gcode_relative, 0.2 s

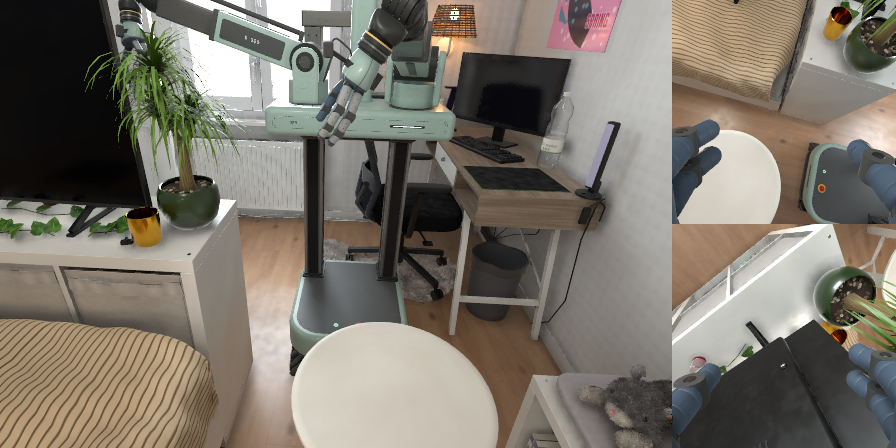R 145 -687 1160, 37 8 -93, 48 84 27, 101, tips 0 -59 146, 12 58 147, -12 58 147. L 596 -73 1132, 1 -53 -85, -98 -19 11, 101, tips 0 60 145, 12 -58 146, -12 -58 146. Camera 1327 -18 1293, -89 -3 -46, -5 100 3

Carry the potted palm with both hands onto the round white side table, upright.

T1 G91 G1 X0.1 Y4.0 Z-5.7 A2.8 B-2.7 C-4.5 S100.3
T2 G91 G1 X-14.1 Y-23.9 Z-2.8 A-4.5 B-6.5 C-8.2 S101.0
